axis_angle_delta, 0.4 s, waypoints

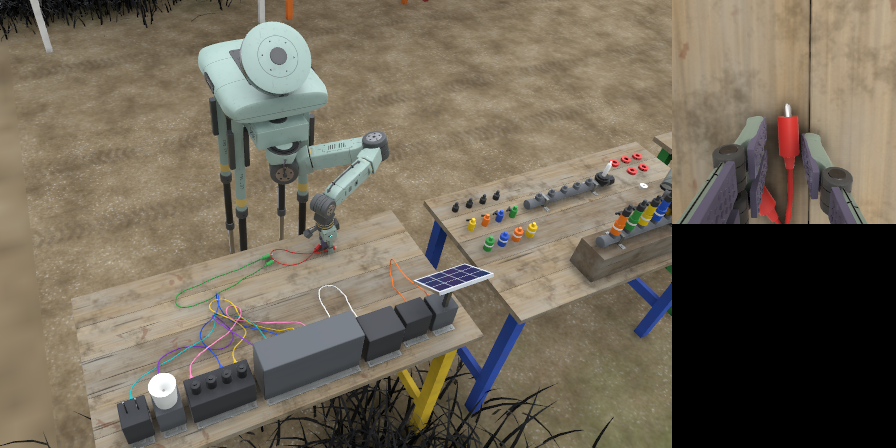R 533 64 841, -6 18 -98, 100 -2 -6, 26. Base. Camera 1795 -621 2399, -62 35 -71, 42 90 7

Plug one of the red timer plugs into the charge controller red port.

position: 0.4 -0.1 -0.1; rotation: 0.01 0.02 1.00 3.4
base: 0.0 0.0 0.0
